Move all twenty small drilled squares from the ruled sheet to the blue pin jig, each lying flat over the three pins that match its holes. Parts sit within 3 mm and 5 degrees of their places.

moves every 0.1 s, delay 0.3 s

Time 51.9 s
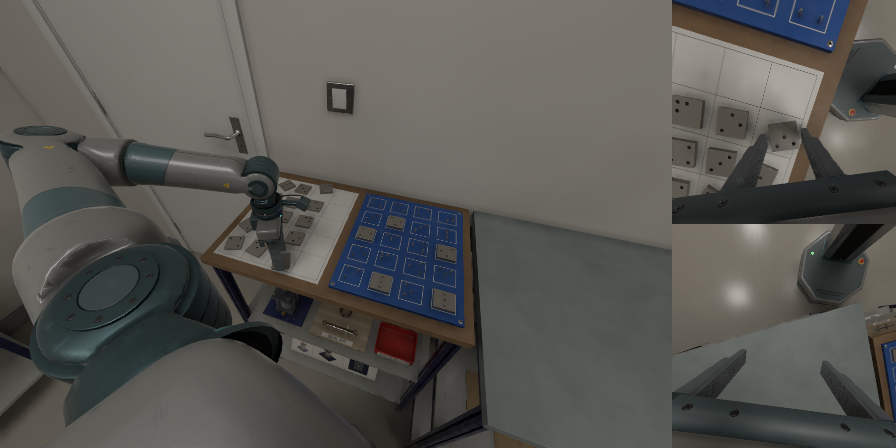C545 R645585252500600500427500569128e633489173 L463643356500600500510500401059e381556342 E544544

hold
L500499499500501500482
hold
hold
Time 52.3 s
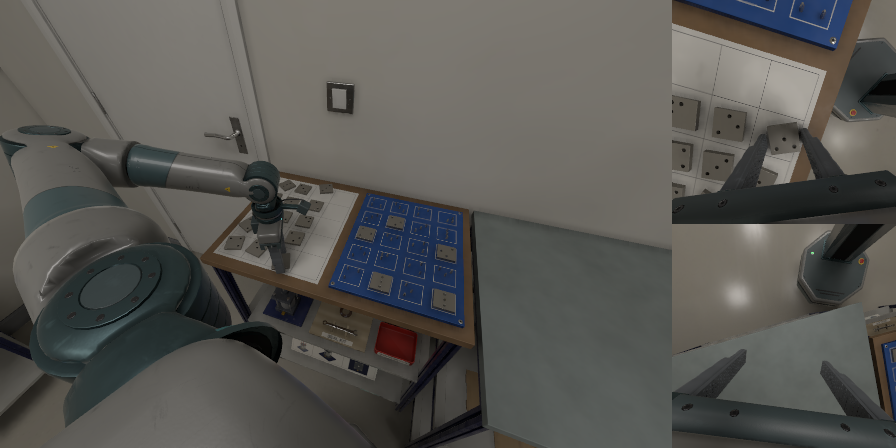C545 R645585252500600500427500569128e633489173 L463644356500600500510500401059e382556343 E544544

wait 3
L500492499
L501484498500501500500
L507476498501508500500
L514472497501515500500
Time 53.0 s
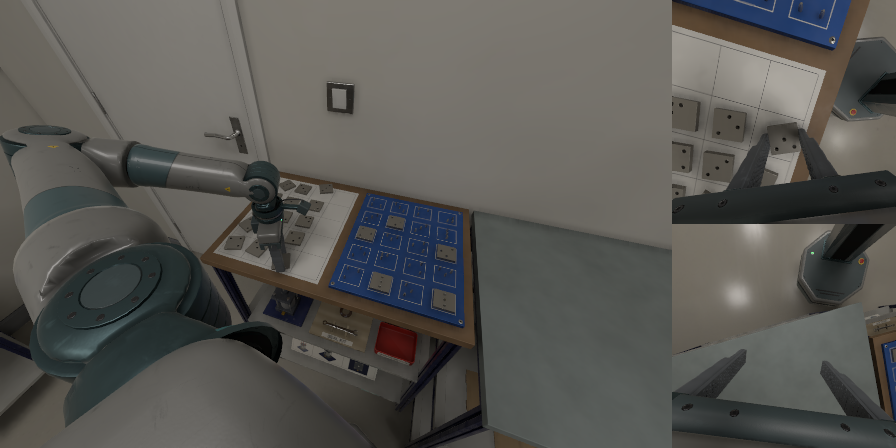C545 R645585252500600500427500569128e633489173 L463644356500600499509499400050e382556343 E544544

L526474496500521500500
L537478495500523500500
L546484493500524501500
L550489492500524501500
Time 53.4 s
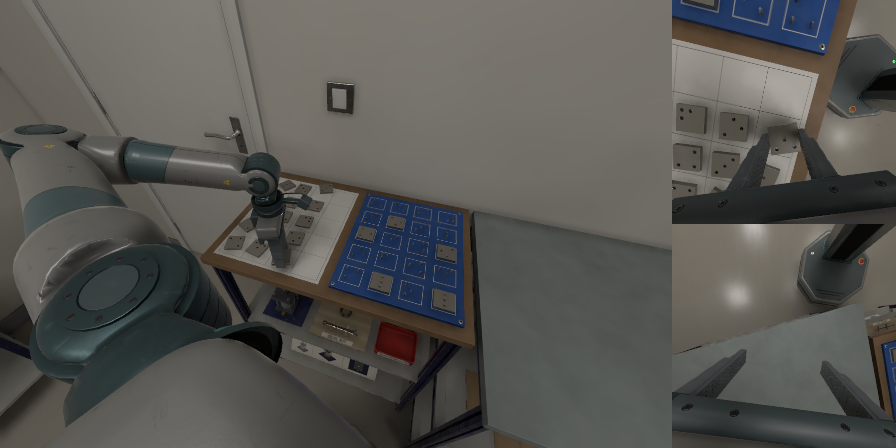C545 R645585252500600500427500569128e633489173 L466637356501600500499500400050e384555345 E544544

L553494492500524500500
L553496492500524499500
L553498492500524499500e559495535
Re501498502 L553498492500524499500e561494532
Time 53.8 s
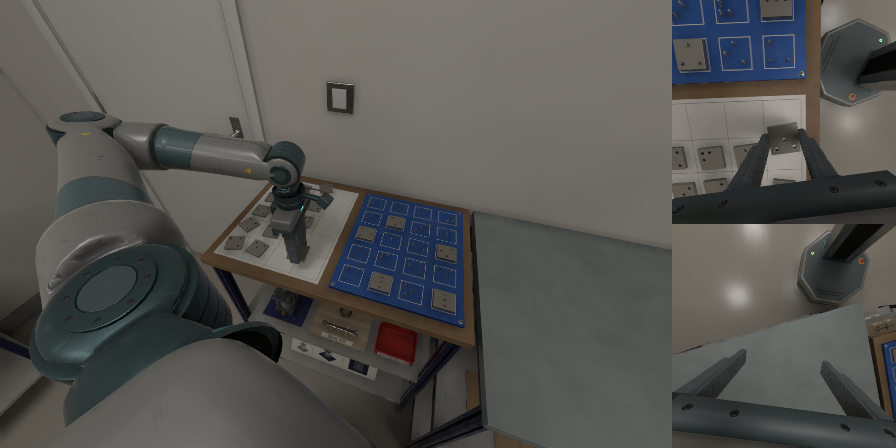C545 R645585252500600500427500569128e633489173 L481632354499600500471500404050e400554359 E544544

L553498492500524500500e563493528
L553499492500524500500
L553498492500524499500
L553498492500524499500
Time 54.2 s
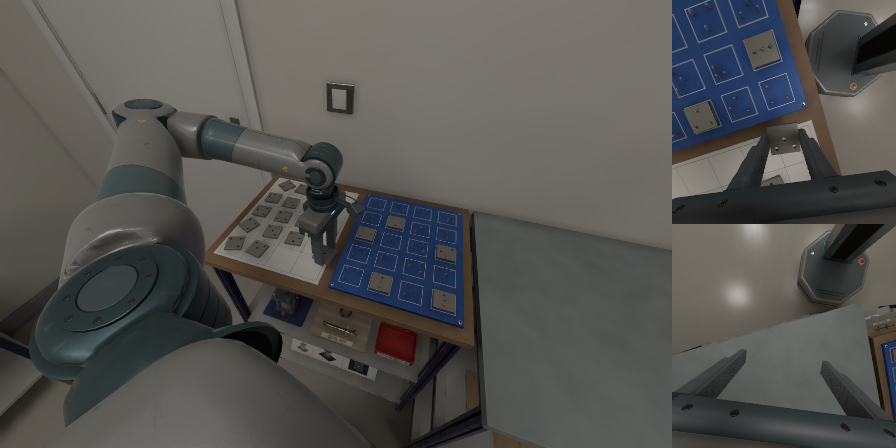C545 R645585252500600500427500569128e633489172 L499632352500600500445500416050e420553370 E544544

L553499492500524499500
L553499492500524499500
L554499493500524499500
L554498493500524499500e561497504
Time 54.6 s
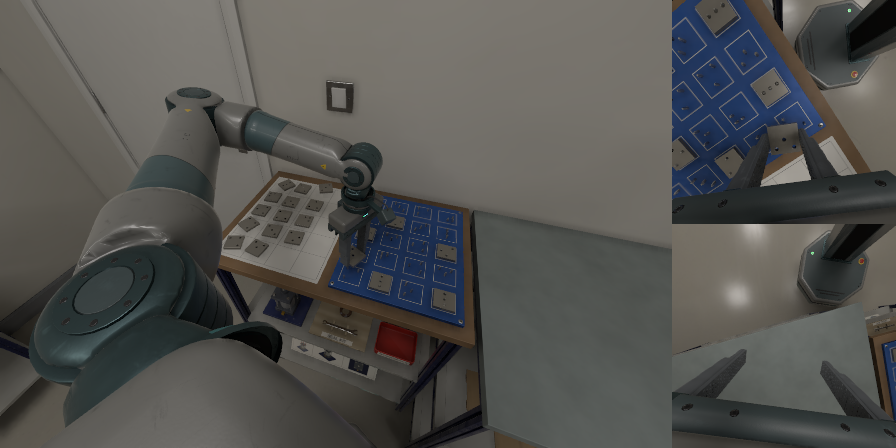C545 R644584252500600500427500569128e632488172 L517631350500600500424499435050e440551376 E544544

L553498492500524500500e560496502
L553498492501524500500e557497500
L552499492501524499500e555499497
L552499493500524499500
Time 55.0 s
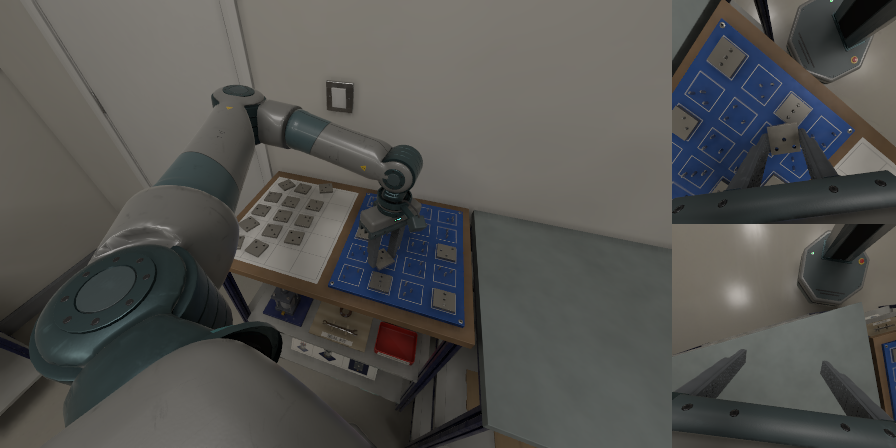C545 R644584252500600500427500569128e632488172 L535631348500600499409499459050e460550378 E544544

L553500493500524499500
L552501493500524499500
L547505493500524499500
L541508494500524499500
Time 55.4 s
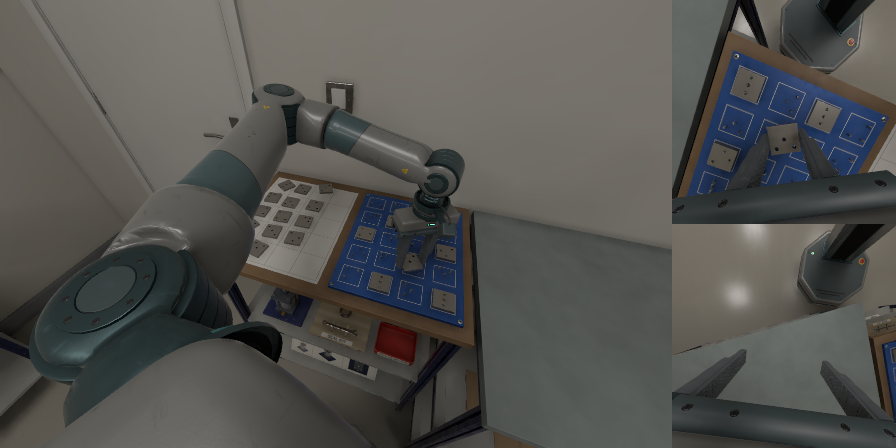C545 R644585252500600500427500569128e632488172 L553631345499600500401499486050e478550377 E544544

L530509496501524499500
L520508497501523499500
L510504498501516499500
L504502499500509500500
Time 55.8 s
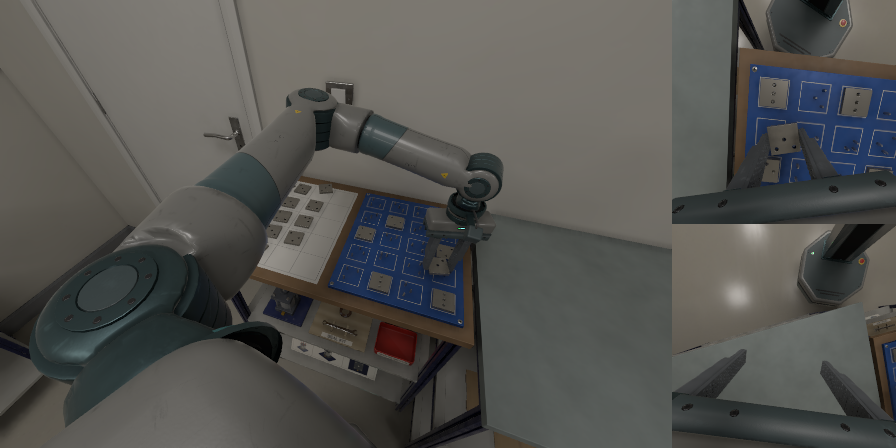C545 R644585252500600500427500569128e632488172 L569634343499600499401499515050e492553374 E544544

hold
hold
hold
hold
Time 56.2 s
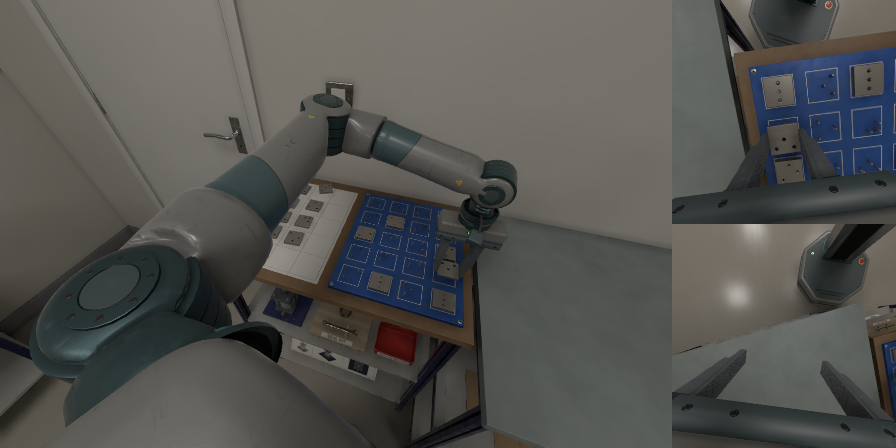C545 R644585252500600500427500569128e632488172 L573636343500600500405500532050e495554373 E544544

hold
hold
L497498500
hold
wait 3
